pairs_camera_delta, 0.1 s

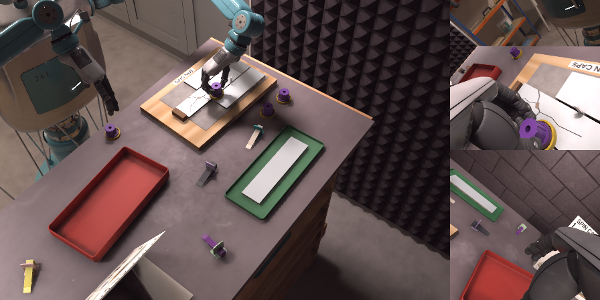R -309 -133 1236, 3 61 79, 69 56 -47, 96, tips 15 -12 123, 21 106 124, 4 106 125. L -25 -191 1501, 4 61 80, 86 -43 28, 20, tips 15 -29 124, 25 -64 125, 7 -65 125. Base. Camera 1130, -3 -62 -79

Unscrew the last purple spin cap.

R: position x=+0 y=+0 z=+0 rotation rx=+0.0 ry=+0.0 rz=+0.0 | L: position x=+1 y=+0 z=-1 rotation rx=-1.5 ry=-16.1 rz=-20.7 grip=-15 thumb thumb_x=+3 thumb_y=-21 thumb_z=-7 index index_x=-2 index_y=+11 index_z=-4 middle middle_x=-1 middle_y=+9 middle_z=-4 | base forward=+0 left=+0 turn_left=+0.0
